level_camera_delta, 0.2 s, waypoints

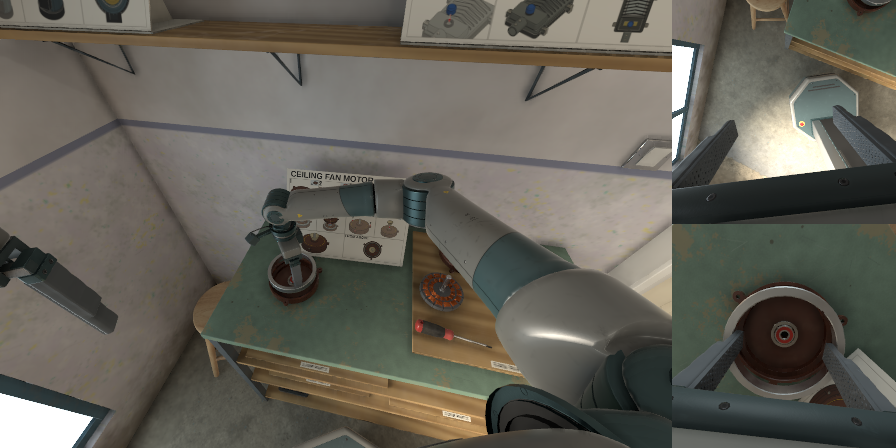R -135 663 465, 1 100 0, -42 0 91, 107. L -358 316 122, 0 100 0, 96 0 29, 128. Base. Camera 1593, 0 70 71, 100 0 0

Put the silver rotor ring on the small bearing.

R498515501501500501521 L501500500500500500500 B500500500
